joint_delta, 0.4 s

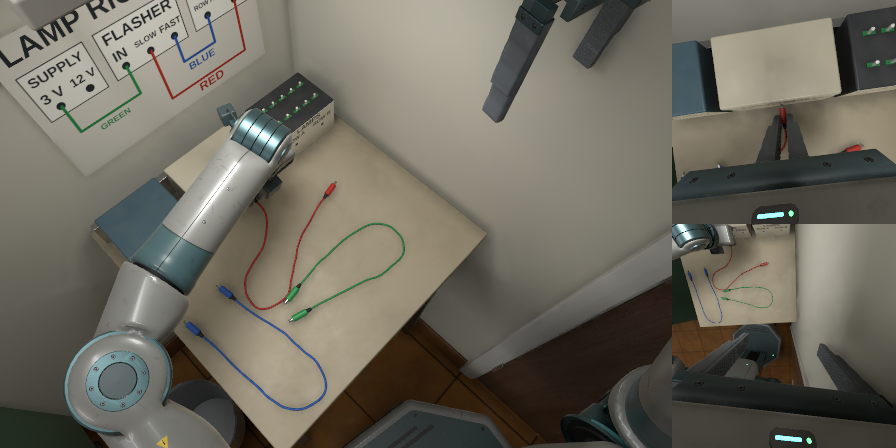R joints 168 -18 143 66 -157 -113 -26, 458 -249 440, 0 0 -100, 0 -100 0, 128. L joints 111 11 -100 75 94 -85 74, 735 25 49, 29 6 -96, 20 -98 0, 11. Torso joints 444. Base. Camera 285 141 813, 37 -25 -90, -56 -83 1

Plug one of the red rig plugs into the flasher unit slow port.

R499501500499500500500501 L497497500489496503491489 B500500500
